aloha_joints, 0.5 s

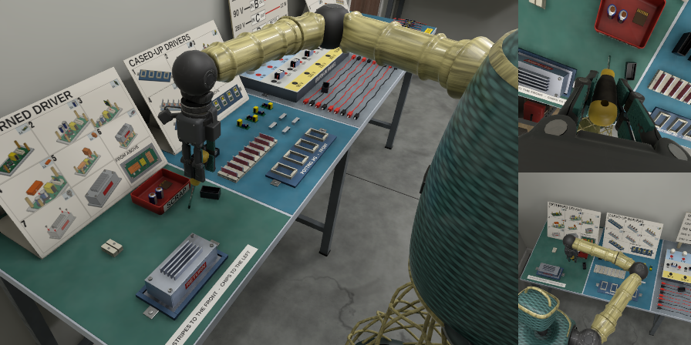R joints 87 25 93 107 -92 -92 -101, 661 68 153, 1 2 -100, 5 -100 -2, 32. Torso joints 634. Base. Camera 198 647 726, 37 -69 -62, -87 -49 3
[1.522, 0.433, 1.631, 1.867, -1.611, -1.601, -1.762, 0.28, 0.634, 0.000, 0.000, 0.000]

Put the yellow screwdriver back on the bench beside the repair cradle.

[1.462, 0.456, 1.575, 2.027, -1.675, -1.572, -1.615, 0.23, 0.633, 0.000, 0.000, 0.000]
